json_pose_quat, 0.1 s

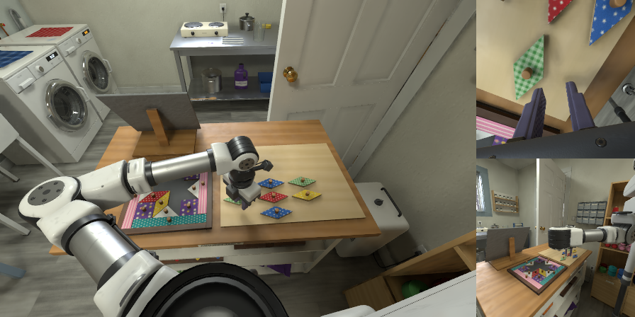R 552 -121 884, 0 0 -100, -90 -44 0, 26. Base. Camera 246 -22 1440, 65 -19 -74, -28 -96 0
{"arm": {"position": [0.552, -0.121, 0.884], "rotation": [0.001, -0.848, 0.530, -0.001], "gripper": 0.026}, "base": [0.000, 0.000, 0.000]}

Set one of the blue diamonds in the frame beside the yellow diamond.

{"arm": {"position": [0.533, -0.173, 0.884], "rotation": [-0.001, -0.862, 0.507, -0.002]}}
